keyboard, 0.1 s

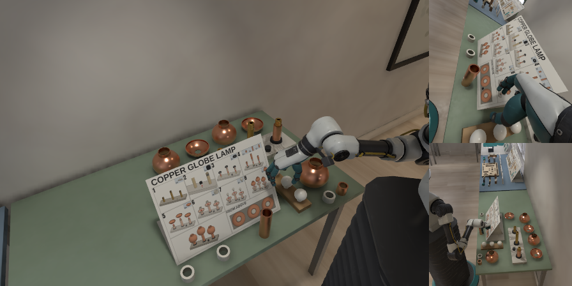R 201 697 630, 0 100 0, -100 0 3, 52, tips 15 13 125, 24 80 126, 6 81 125, -10 40 66, -21 39 59. Base. Camera 857, -3 64 77, 100 5 0

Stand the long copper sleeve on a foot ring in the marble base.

> a8 s12 q8
